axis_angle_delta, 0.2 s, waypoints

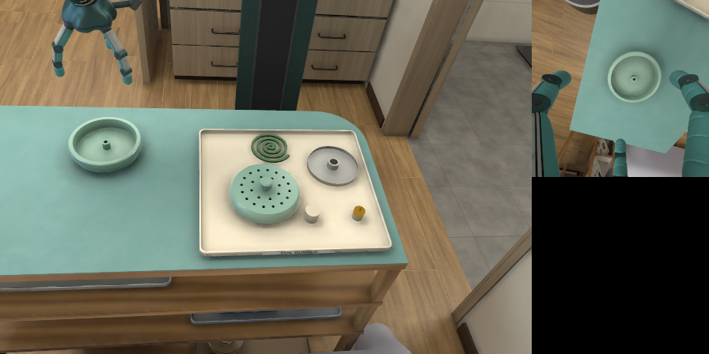R 494 -346 1028, 1 1 -100, 100 4 1, 139, tips 0 -78 153, 67 39 153, -67 39 153. Base. Camera 1270 21 1609, -67 1 -74, -10 99 10

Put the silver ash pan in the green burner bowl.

position: 2.7 2.6 -0.7; rotation: 0.15 -0.22 0.96 7.8; gripper: 12.2; thumb: 0.0 0.9 0.0; index: -0.9 -0.5 0.0; middle: 0.9 -0.5 0.0
base: 0.0 0.0 0.0
